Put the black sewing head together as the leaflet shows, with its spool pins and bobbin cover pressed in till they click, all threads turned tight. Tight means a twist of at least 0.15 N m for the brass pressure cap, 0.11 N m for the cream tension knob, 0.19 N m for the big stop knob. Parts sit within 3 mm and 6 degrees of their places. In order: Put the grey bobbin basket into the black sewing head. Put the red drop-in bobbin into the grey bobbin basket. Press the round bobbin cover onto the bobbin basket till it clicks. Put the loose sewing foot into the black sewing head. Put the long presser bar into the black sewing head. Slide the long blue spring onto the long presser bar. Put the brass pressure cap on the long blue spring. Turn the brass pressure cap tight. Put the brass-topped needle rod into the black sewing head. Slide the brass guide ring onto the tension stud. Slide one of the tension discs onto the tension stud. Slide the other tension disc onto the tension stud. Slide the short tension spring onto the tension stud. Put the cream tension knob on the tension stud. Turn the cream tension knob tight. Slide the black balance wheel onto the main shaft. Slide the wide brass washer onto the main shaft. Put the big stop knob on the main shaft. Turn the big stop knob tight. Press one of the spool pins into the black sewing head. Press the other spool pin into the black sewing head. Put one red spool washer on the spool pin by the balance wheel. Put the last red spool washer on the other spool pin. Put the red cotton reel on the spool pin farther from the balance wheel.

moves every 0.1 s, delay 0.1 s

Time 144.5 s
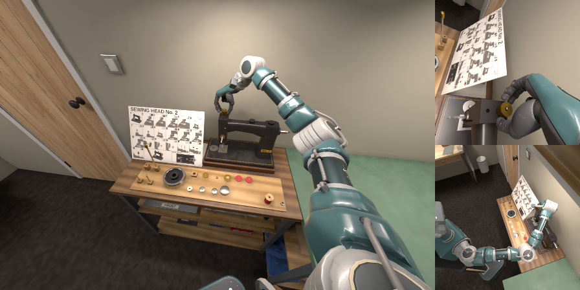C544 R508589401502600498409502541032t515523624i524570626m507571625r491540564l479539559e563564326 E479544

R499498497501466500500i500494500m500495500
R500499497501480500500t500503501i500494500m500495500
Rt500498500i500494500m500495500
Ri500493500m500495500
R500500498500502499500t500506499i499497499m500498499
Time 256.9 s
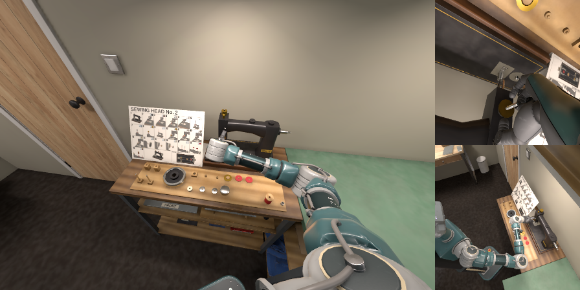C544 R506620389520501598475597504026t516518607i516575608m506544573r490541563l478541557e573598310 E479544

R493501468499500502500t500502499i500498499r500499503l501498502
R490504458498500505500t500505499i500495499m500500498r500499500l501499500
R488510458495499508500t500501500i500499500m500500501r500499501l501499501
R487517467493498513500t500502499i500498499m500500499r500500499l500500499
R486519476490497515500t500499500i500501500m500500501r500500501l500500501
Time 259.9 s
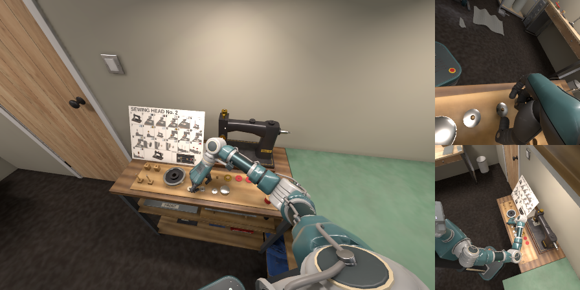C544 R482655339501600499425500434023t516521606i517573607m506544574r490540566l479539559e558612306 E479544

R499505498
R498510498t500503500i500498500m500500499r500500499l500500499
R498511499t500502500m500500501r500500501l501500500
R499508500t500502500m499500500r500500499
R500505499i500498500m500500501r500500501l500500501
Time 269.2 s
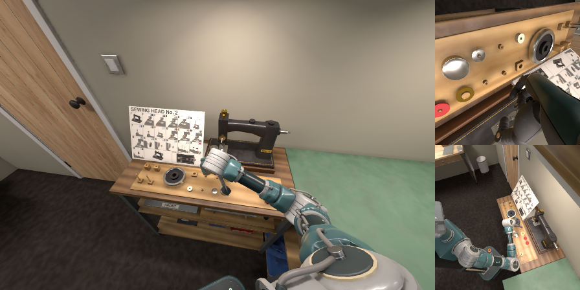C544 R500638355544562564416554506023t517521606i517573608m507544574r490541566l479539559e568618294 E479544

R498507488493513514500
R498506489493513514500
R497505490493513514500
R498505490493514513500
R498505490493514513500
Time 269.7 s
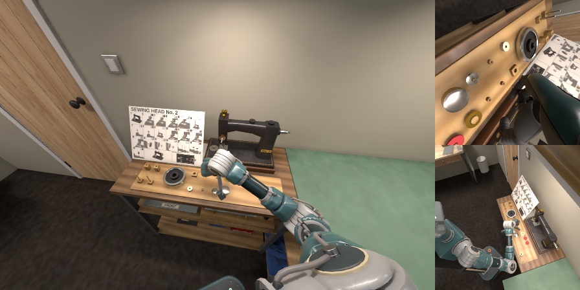C544 R499642350539580546408533521023t517521606i517573608m507544574r490541566l479539559e567623287 E479544

R498505490493514513500
R499504491493515513500
R499503491493515512500
R499503491493515512500
R499503491493515512500e493511482
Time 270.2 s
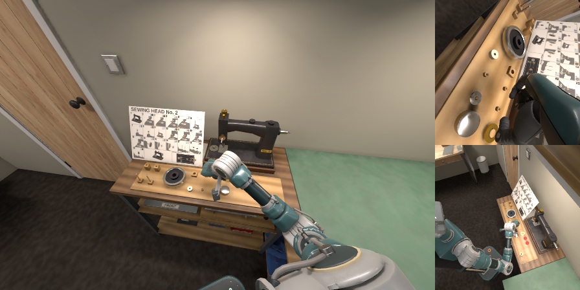C544 R499644344529592525411517542023t517521606i517573608m507544574r490541566l479539559e566628280 E479544

R499503492493515512500e492511482
R499503492494515511500
R499504492494515511500
R499507492493514511500
R500510492493514511500
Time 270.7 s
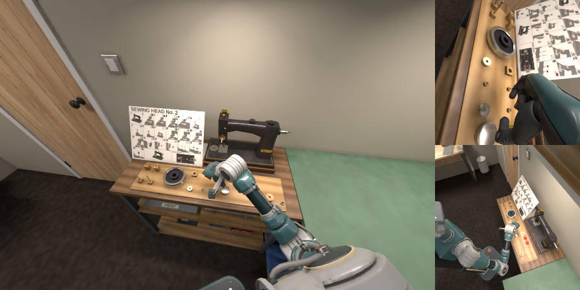C544 R498647340514599508423506564023t517521606i517573608m507544574r490541566l479539559e562633270 E479544

R500515493494512509500
R500520494496509507500
R499518496498506504500
R499510497499503502500
R499502499
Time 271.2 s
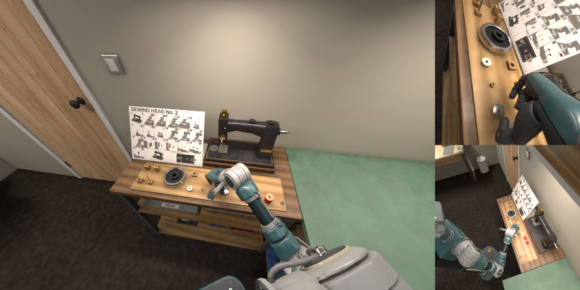C544 R497655337501600499434502575023t517521606i517573608m507544574r490541566l479539559e560636261 E479544

hold
hold
hold
R499504498
R499509497t500503500i500497499m500500499l500500499
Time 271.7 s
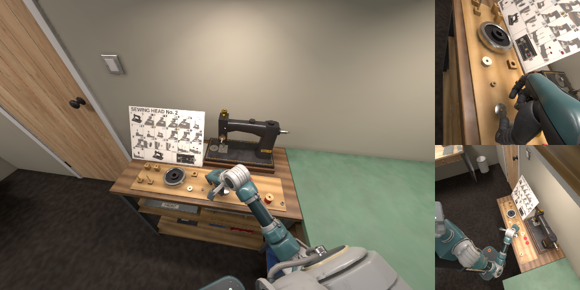C544 R497655337501600498434502575023t517521606i517573608m507544574r490541566l479539559e560636261 E479544

R499511497t500502500i500498500m500500501l500500501
R500508498t500502500i500498500m499500500l500500499
R500506499i500499500m500500501l500500501
R500504499t501504500i501495500
hold
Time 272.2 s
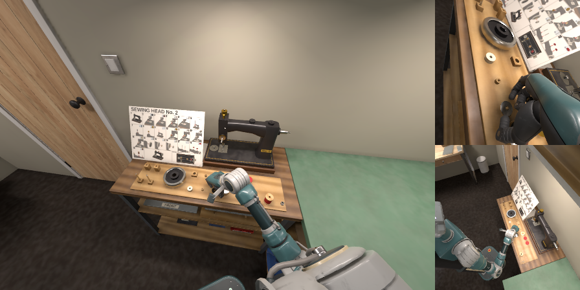C544 R497660337501600498434502575018t517524606i517569607m506543574r490541566l478539560e561636259 E479544

Rt501504500i501495500l501500500
Ri500495500
Rt500502500i500496500
Rt499499499i500499499
Rt500502498i501497498m500500497r500500498l500500498
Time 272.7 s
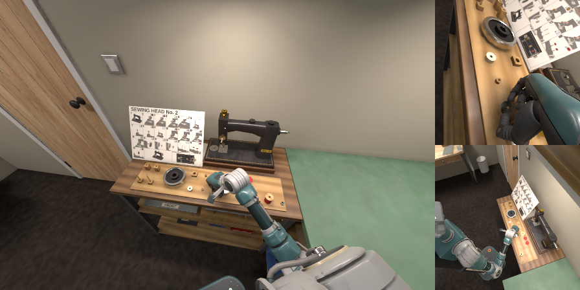C544 R497660337501600498434502575013t517526606i517565608m507543574r490541566l479539560e561636259 E479544

Rt500502499r500500497
Rt500504499i500496499m500500497r500500497l501500497
Rm500500497r500500497
Rm500500497r500500497l501500497
Ri501495498m500500497r500500497
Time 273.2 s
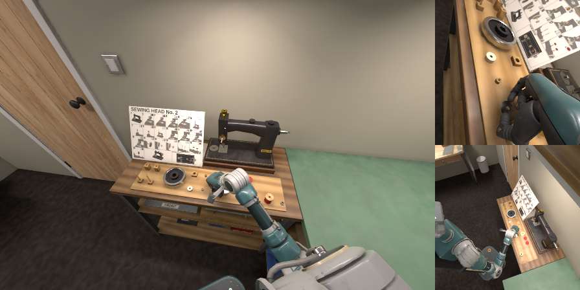C544 R497660337501600498434502575012t518528606i517565608m507544569r490540561l479539556e561636259 E479544

hold
Rt499502499m500500497r500501498l500501498
hold
hold
R499496499m500501498r500501499l500501499
R499493499
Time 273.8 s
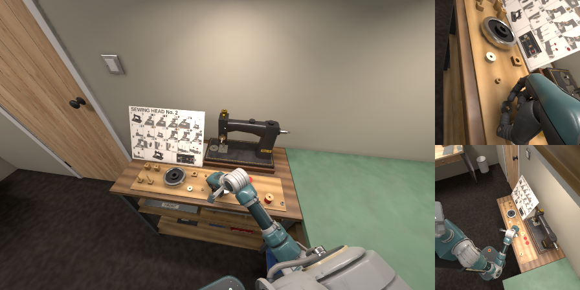C544 R497660337501600498434502575012t518528607i517565608m507544566r490541559l479540553e561636260 E479544

R500491499
R500490499500499500500
R500485500501498499500
R500482501502496497500
R500485502504492493500
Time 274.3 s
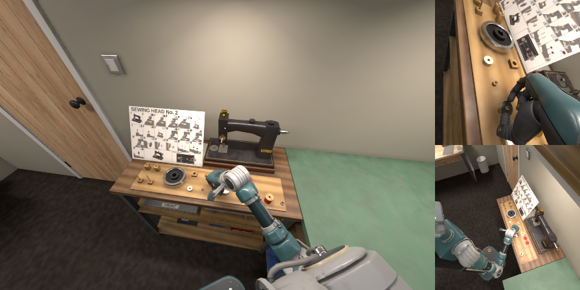C544 R497654337502600499433502574013t517527607i517565608m507545564r490542558l479541553e561635263 E479544

R501490504505488491500
R502494505506487490500
R502497505506486489500
R501498506507485488500
R502499506507485488500e506493515
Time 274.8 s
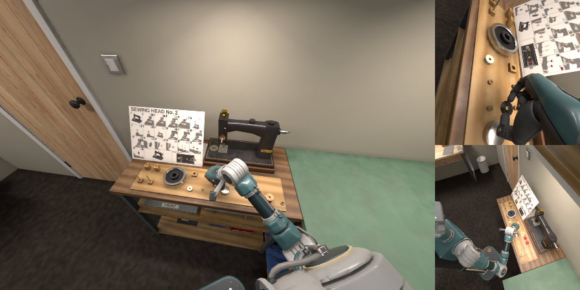C544 R499650340518598511419508558013t517527607i518565608m507545564r490542558l479541553e565631272 E479544

R502499506507485488500
R502499506507485488500
R502498506507485488500
R502498506507486488500
R502497506507486488500
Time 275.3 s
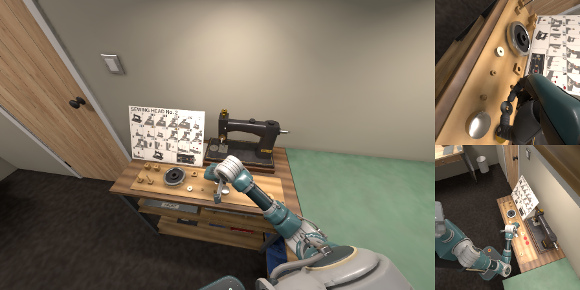C544 R501649345533590529409521537013t517527607i518565608m507545564r490542558l479541553e568627279 E479544

R502496506507486488500
R502495507507486487500
R502494507507486487500
R501494507507486487500
R501493507507486487500
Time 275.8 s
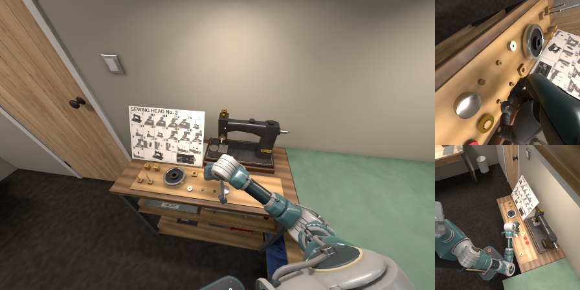C544 R502647350541577549409538517013t517527607i518565608m507545564r490542558l479541553e571622287 E479544

R501492507508487486500
R502491507508487486500
R501491507508487486500
R501489508508487486500
R501489508508487486500
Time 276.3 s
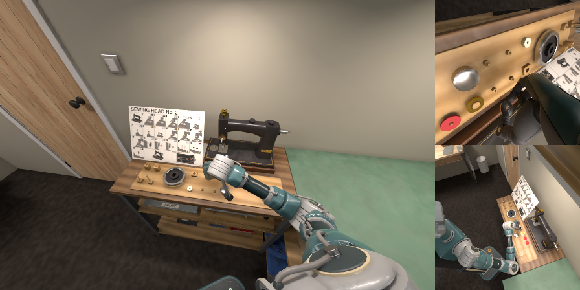C544 R503642355544558568419558503013t517527607i518565608m507545564r490542558l479541553e572617293 E479544

R501488508508488486500
R500487509508488486500
R500486509508488485500
R501486509508489485500
R501485509509489485500
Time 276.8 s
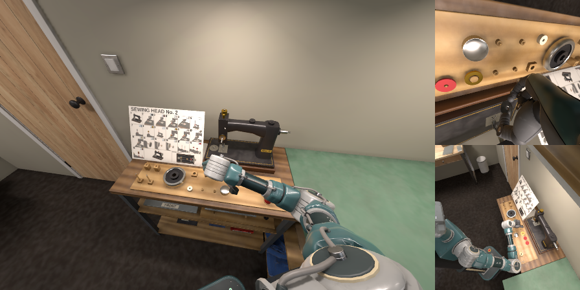C544 R504635361539537584436577496013t517527607i518565608m507545564r490542558l479541553e573612299 E479544

R500484510509489486500
R500484510508489486500
R500483511508489486500
R501483512509489486500
R502484514509490486500
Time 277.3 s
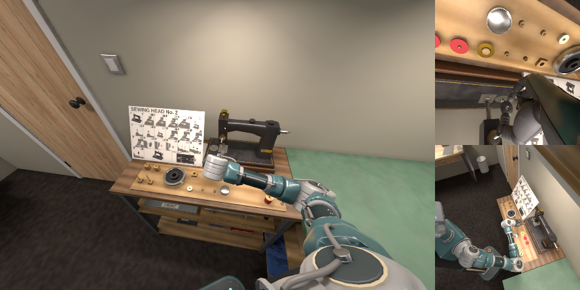C544 R504626367528515595458591498013t517527607i518565608m507545564r490542558l479541553e574606303 E479544

R502486517507491487500
R502488521506493490500
R503492521504495494500
R502496514502497497500
hold
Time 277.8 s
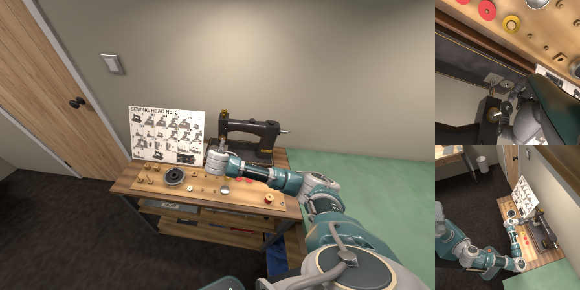C544 R505620377516501599475597503013t517527607i518565608m507545564r490542558l479541553e576601306 E479544

R499499499
hold
hold
hold
R500499503501500500500
R500499507502500500500
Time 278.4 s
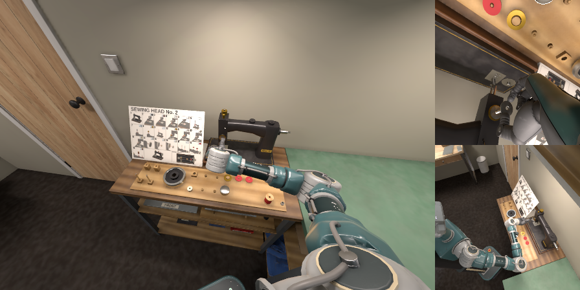C544 R505620378516500599475597503013t517527607i518565608m507545564r490542558l479541553e576601306 E479544

R501499508
R501499508
R502499512
R502499516
R501499513
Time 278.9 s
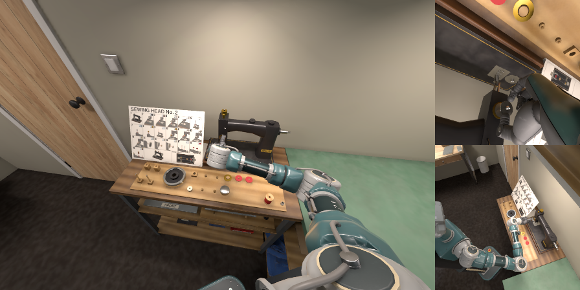C544 R506620385516499599475597505013t517527607i518565608m507545564r490542558l479541553e575600307 E479544

R501499508t499501499
R500499504500500500500i500498500
R500499502t500499500i500501500
Ri500502500
Rt500497500i500503500
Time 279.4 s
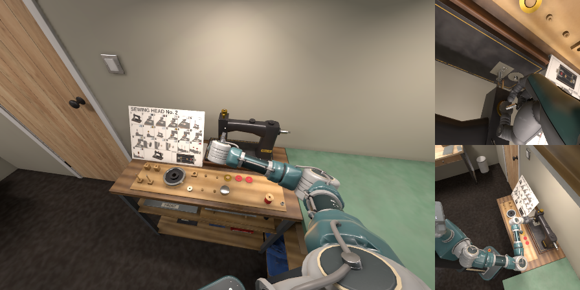C544 R506620388516499599475597505014t517527607i517566608m507545564r490542558l479541553e575599308 E479544

Rt500497500i500504500m500500501
Rt499495500i499506500m500499505r500499504l500500502
Ri499504499m500499507l500500503
Rm500499507l500499503
Rm500500505r500500502l500500503
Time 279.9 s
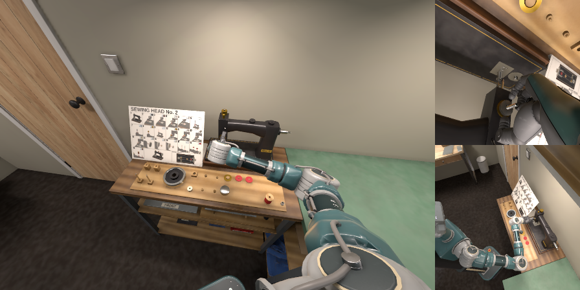C544 R506620388516499599475597505022t516521607i517572608m507543571r490541562l478541555e575599308 E479544

Rr500500502l500500502
Rr500500502l500500502
Rr500500502
Rr500500502
Rm500500501l500499501
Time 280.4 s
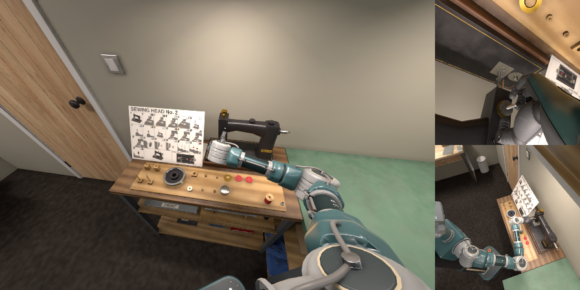C544 R506620388516499599475597505022t516521607i517572607m507544574r490541565l478540558e575599308 E479544

Rr500499501
hold
Rl501499501
hold
hold
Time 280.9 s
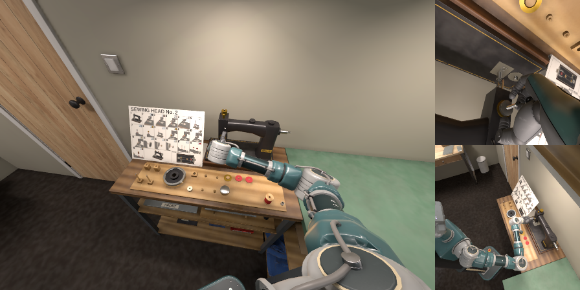C544 R506620388516499599475597505022t516521607i517572607m507544574r490540566l479539560e575599308 E479544

hold
hold
hold
hold
hold
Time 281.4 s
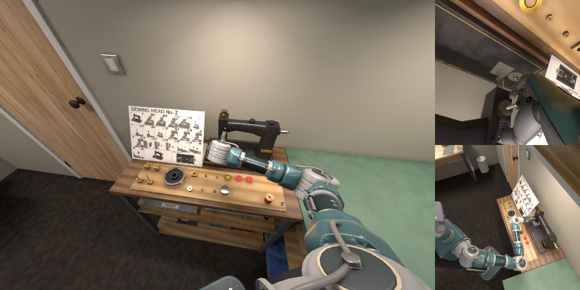C544 R506620388516499599475597505022t516521607i517572607m507544574r490540566l479539560e575599308 E479544

hold
hold
hold
hold
hold
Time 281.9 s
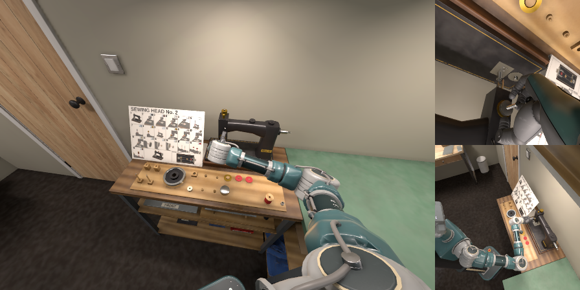C544 R506620388516499599475597505022t516521607i517572607m507544574r490540566l479539560e575599308 E479544

hold
hold
hold
hold
hold
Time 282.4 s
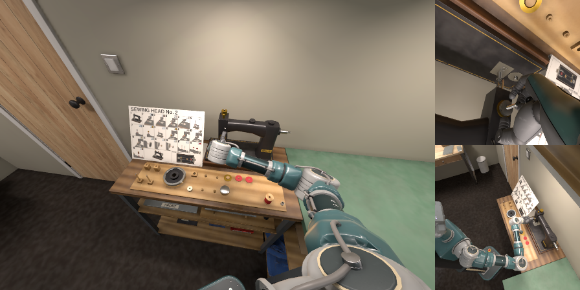C544 R506620388516499599475597505022t516521607i517572607m507544574r490540566l479539560e575599308 E479544

hold
hold
hold
R499499498
R498499492
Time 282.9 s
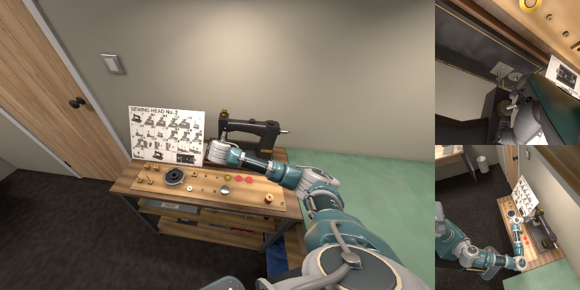C544 R506620387516499599475597505022t516521607i517572607m507544574r490540566l479539560e575599308 E479544

R497500484
R496500475
R495499470
R496499472
R497500479
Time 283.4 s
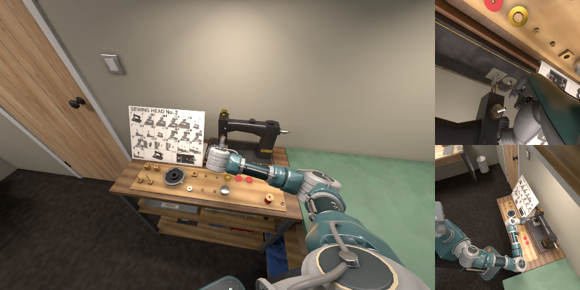C544 R505620376516499599475597505022t516521607i517572607m507544574r490540566l479539560e576601306 E479544

R498500488
hold
hold
hold
hold
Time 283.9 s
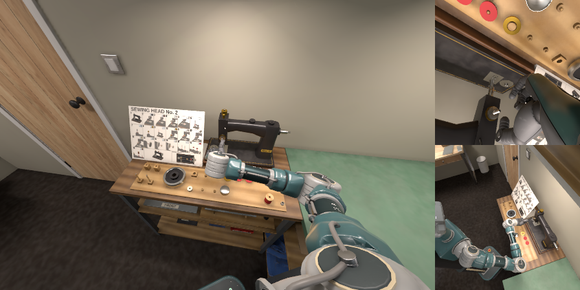C544 R504620374516499599475597505022t516521607i517572607m507544574r490540566l479539560e576602305 E479544

Rt500500501i500501502
Rt501495508i500508510m499501511
Rt501484516i501520517m498509532
Rt502473515i505527513m499538546
Rt498473507m501559536
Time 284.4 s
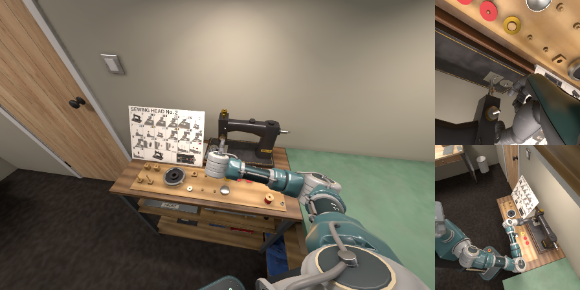C544 R504620374516499599475597505055t518505623i518594625m505555609r490540566l479539560e576602305 E479544

Rt499484501i506508501m502545516
Rt498493499i503505500m501527502
hold
Rm500506500
R501499498500501500500t499504501i500496501m500496500
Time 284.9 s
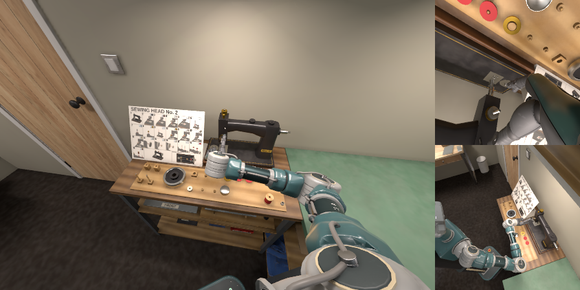C544 R504620374516499599475597505096t516488623i523604625m506606626r490540566l479539560e576602305 E479544

R506498497499503503500t499509502i501491501m500489500
R512496496498506507500t500514501i501490500m500489500
R520495494497510511500t500513500i500493499m500489500
R524494492496512513500t500510500i500492499m500488500
R526494491495514514500t500510500i500489500m500488500
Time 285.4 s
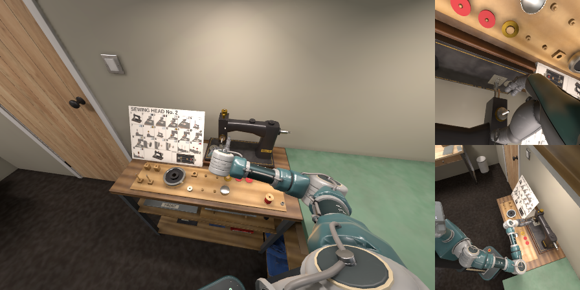C544 R512618372528506596463593505070t515505625i524590626m506589626r490540566l479539560e581601303 E479544

R525494491495514515500t500512500i500489500m500488500
R524496490495514515500t500510500i500488500m500488500
R524497490496514515500t500509500i500488500m500488500
R524498489496514514500t500509500i500488500m500489500
R523499489495514514500t500510500i500494500m500494500
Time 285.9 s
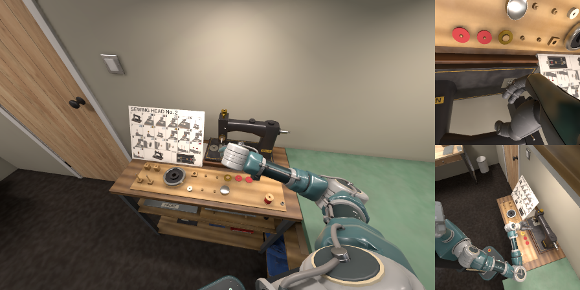C544 R526617367547524585441581509035t515520625i524571626m506570626r490540566l479539560e589599297 E479544

R522499488495513515500t500500499m500499500
R521500488495513515500t500504499i500496499m500496499r500501499l500501499e518494484
R521501487495514514500t500503500i500498500m500499500r500501500l500501500
R520502487495514514500t500503500m500498500
R520503487495514515500t500506499i500497499m500497499r500500498l500500498
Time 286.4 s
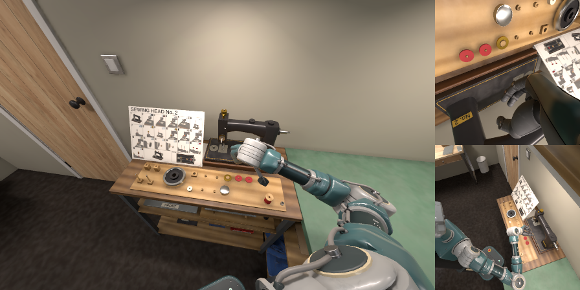C544 R537619360557544569426564519025t515526624i524567625m506566625r490541566l479540559e597595290 E479544

R519504486495514515500t500501500i500499500m500500499r500499500l500499500
R519505485495514514500i500501500m500502500
R518506484495513514500
R517507484495513515500i500501500
R517508484495514515500e520480476
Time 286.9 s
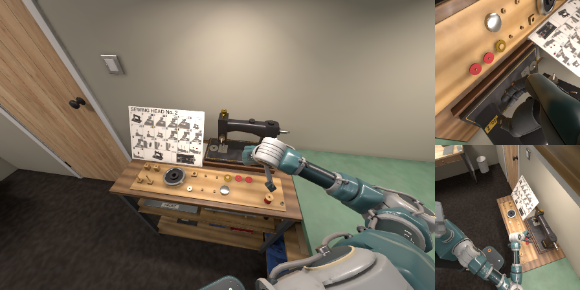C544 R547623352557565551418546534024t515528624i524566625m506567625r490540566l479539559e608587280 E479544

R516509483495514514500e517486474
R515510483495514514500e512498471
R515511482495513514500e507513465
R515512481495514515500e501525460
R516512481495514515500
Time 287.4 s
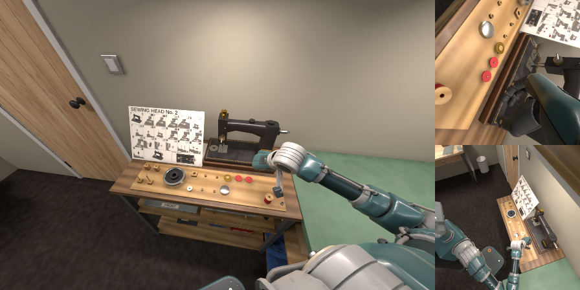C544 R555629343547582531418528551024t515528624i524566625m506567625r490540566l479539559e613588264 E479544

R516511481495514514500
R516512481495513514500
R515512481495513514500
R516513482495514514500
R516513482495514514500
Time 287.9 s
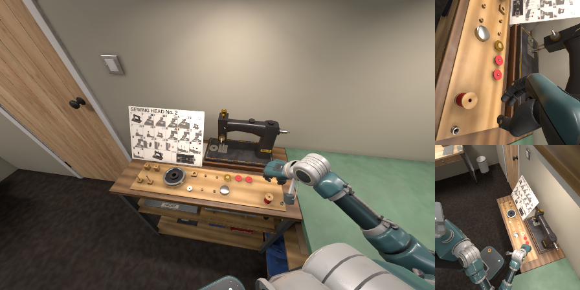C544 R563635333530595513428513568024t515528624i524566625m506567625r490540566l479539559e609600244 E479544

R516515482495513514500
R515516482495513514500
R514519482495513514500
R514522483496512513500
R511525487497509510500
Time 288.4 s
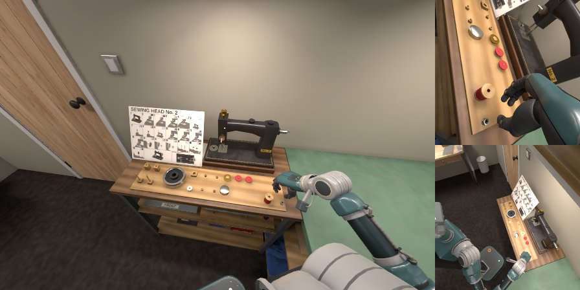C544 R570645324507600501443503582024t515528624i524566625m506567625r490540566l479539559e601607227 E479544

R507524491497506506500
R502516496498503503500
R500506499
hold
hold
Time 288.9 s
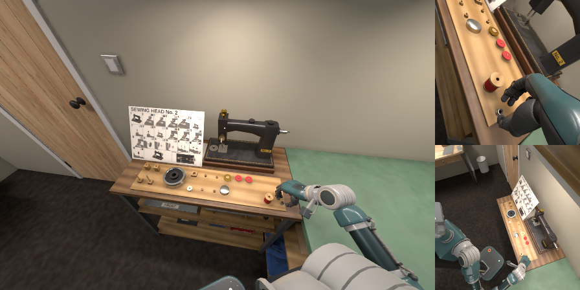C544 R572652321501600498448502586024t515528624i524566625m506567625r490540566l479539559e598609223 E479544

hold
hold
hold
R498499501
hold
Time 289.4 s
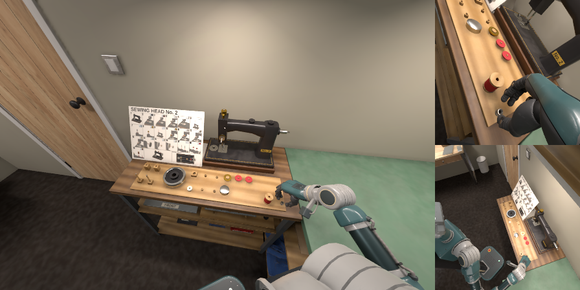C544 R572651321501600498448502585024t515528624i524566625m506567625r490540566l479539559e598609223 E479544

hold
hold
hold
hold
hold
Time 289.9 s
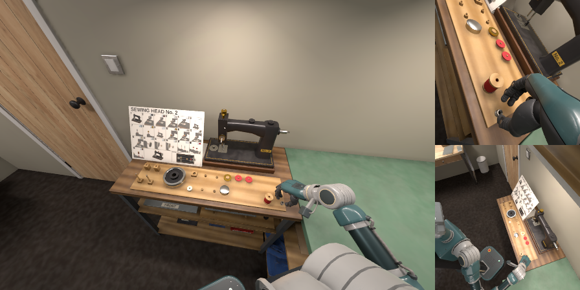C544 R572651321501600498448502585024t515528624i524566625m506567625r490540566l479539559e598609223 E479544

hold
hold
hold
hold
hold
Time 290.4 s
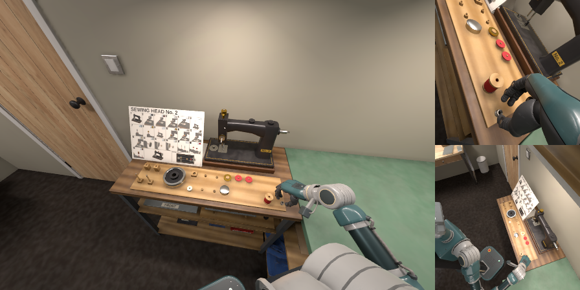C544 R572651321501600498448502585024t515528624i524566625m506567625r490540566l479539559e598609223 E479544

hold
hold
hold
hold
R500506499t500501500
